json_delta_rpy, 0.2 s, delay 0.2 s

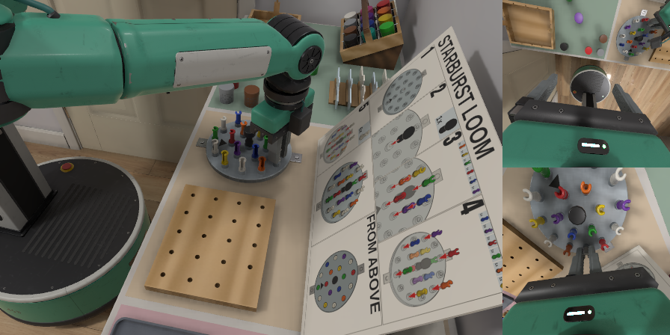R 720 -86 840, 0 0 -100, 47 88 0, 11. L 550 156 1120, 0 0 -100, 0 -100 0, 110. Camera 756 -556 1302, -12 67 -73, 98 22 4

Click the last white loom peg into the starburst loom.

{"right": {"position": {"x": -0.3, "y": -0.3, "z": -0.3}, "grip": 0.00}}
